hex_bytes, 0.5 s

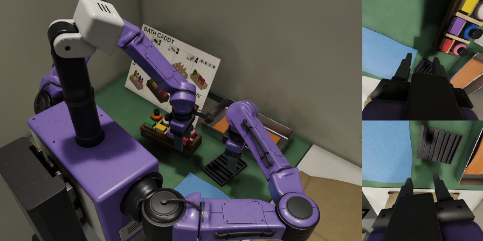R 174 916 740, 0 100 0, 44 0 90, 51. L 4 914 826, 0 100 0, 44 0 90, 51. Base. Camera 1062, 0 70 71, 100 0 0

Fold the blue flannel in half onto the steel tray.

7EE7F57FD7FE80880E75C7FC7FE8008008008007564688495EE
